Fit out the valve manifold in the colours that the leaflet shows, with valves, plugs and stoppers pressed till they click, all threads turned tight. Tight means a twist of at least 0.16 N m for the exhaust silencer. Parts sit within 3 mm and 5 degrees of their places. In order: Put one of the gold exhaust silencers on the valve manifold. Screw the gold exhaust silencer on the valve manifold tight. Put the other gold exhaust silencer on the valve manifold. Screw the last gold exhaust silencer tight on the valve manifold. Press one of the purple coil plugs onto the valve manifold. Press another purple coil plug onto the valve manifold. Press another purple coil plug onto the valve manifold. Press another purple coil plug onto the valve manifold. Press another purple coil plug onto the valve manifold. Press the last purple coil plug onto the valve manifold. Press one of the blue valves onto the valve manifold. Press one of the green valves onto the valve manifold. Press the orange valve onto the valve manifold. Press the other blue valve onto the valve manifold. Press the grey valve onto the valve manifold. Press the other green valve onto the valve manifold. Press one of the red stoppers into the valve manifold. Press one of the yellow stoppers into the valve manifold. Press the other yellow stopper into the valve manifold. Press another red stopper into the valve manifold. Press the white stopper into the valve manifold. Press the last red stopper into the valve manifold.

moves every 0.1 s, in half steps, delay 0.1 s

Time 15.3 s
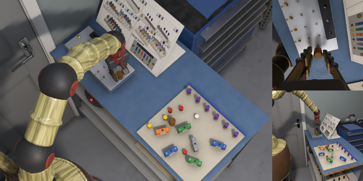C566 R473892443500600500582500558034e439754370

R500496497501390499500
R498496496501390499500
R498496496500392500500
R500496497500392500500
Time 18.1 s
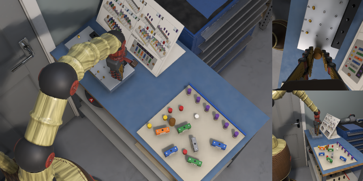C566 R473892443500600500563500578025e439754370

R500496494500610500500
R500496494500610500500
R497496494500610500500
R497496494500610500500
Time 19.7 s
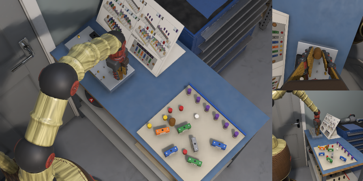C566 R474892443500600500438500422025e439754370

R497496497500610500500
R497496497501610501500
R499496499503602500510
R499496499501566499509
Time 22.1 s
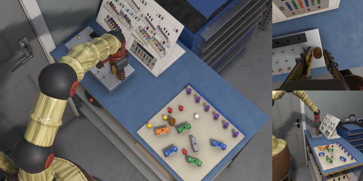C566 R473892443500600500570500429035e439754370

R498496496500392500500
R500496497500390500500
R500496497500390500500
R500496497501390499500
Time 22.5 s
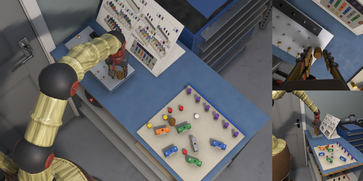C566 R473892443500600500600500501035e439754370

R500496497501390499500
R500496497500390500500
R500496497500390500500
R500498497500390500500
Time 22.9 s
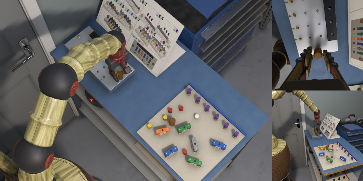C566 R473892443500600500575500566035e439754370

R500496497501390499500
R499496499501390499500
R497496497500390500500
R498496496499390499500
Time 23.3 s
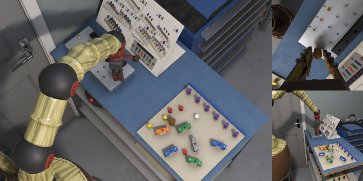C566 R473892443500600500494500600035e439754370

R500496497500390500500
R500496497500398500500
R500496497500436500500
R500496497501476499500
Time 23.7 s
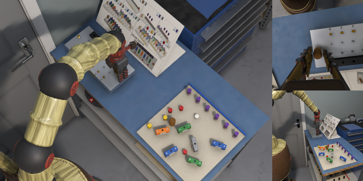C566 R473892443500600499433500574035e439754370

hold
R498496496500500500466
hold
hold
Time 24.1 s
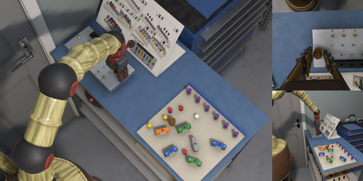C566 R473892443500600500431501573034e439754370

hold
hold
hold
hold
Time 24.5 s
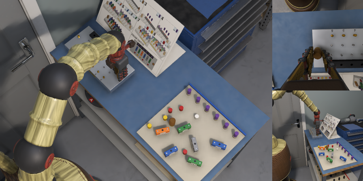C566 R473892443500600500431501573026e439754370

hold
hold
hold
R500496497501544501500
R500496497501590501500
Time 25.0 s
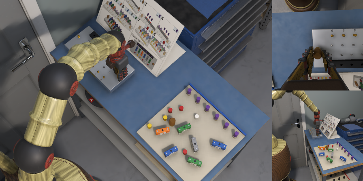C566 R473892443500600500434500575025e439754370

R500496497500610500500
R500496497500610500500
R500496497501610501500
R500496497501610501500
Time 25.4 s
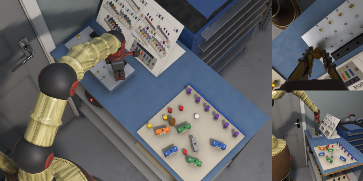C566 R473892443500600499507501600025e439754370

R498496496501610499500
R498496496501610499500
R500496494500610500500
R500496494501610501500
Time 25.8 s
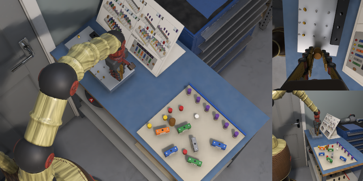C566 R473892443500600499577500564025e439754370

R500496494501610501500
R498496496500610500500
R497498494500608500500
R497498494500608500500
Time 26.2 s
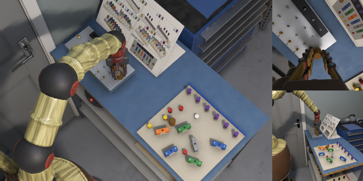C566 R474892443500600500599500489025e439754370

R497498494500610500500
R497498494500610500500
R497498494500610500500
R497498494500610500500
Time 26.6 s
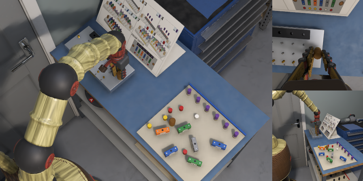C566 R474892443500600500569500427025e439754370

R496498496501610501500
R496498496501610501500
R496498496501610501500
R497498497501610501500
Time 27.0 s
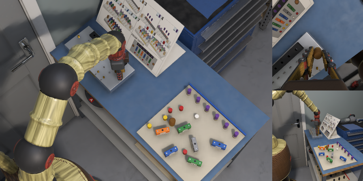C566 R474892443501600500484500401025e439754370

R497498497501610501500
R497498497501610501500
R497498497501610501500
R497498497501610501500
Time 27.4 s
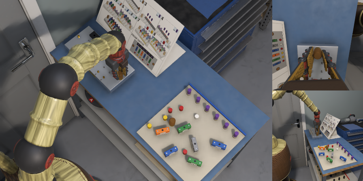C566 R474892443500600499424500435025e439755370

R497498497501610501500
R499498499500602500510
R499496499500564500509
R499496499501524499500
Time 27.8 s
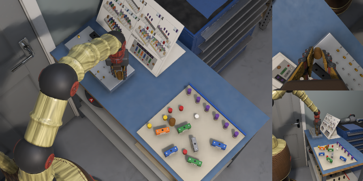C566 R473893443500600499401500514025e439755370

hold
hold
Re509500517
hold
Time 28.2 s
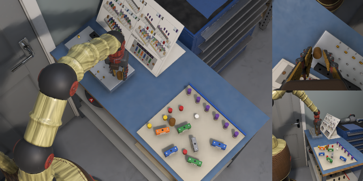C566 R473892443501600500402501519035e439754370

hold
hold
hold
R498496496500456500500
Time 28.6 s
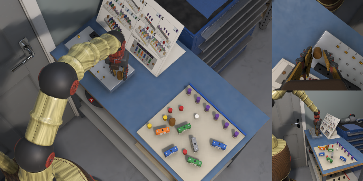C566 R473892443501600500402501519035e439754370

R500498497500410500500
R500498497500392500500
R500496497500390500500
R500496497500390500500
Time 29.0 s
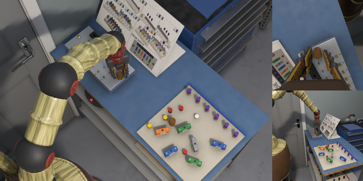C566 R473893443500600500414500449035e439754370

R500496497500390500500
R498496496500390500500
R500496497500390500500
R500496497500390500500
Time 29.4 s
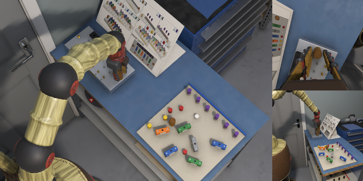C566 R473893443500600500468500405035e439754370

R500496497500392500500
R500496497500392500500
R500496497500390500500
R500496497499390499500
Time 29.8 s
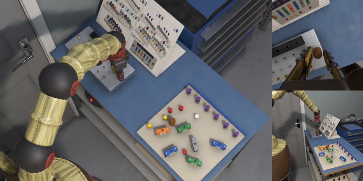C566 R473893443500600500554500416035e439754370

R500496497499390499500
R499496499500390500500
R500496497500390500500
R500496497500390500500
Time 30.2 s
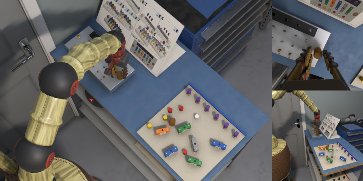C566 R473893443500600500598500482035e439754370

R498496496500390500500
R498496496500392500500
R500498497500392500500
R499496499500390500500
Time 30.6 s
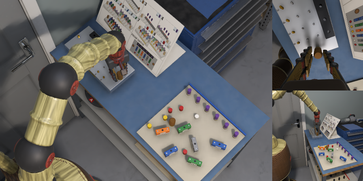C566 R473893443500600499581500558035e439754370

R500496497500390500500
R500496497500390500500
R500498497500390500500
R500496497500390500500
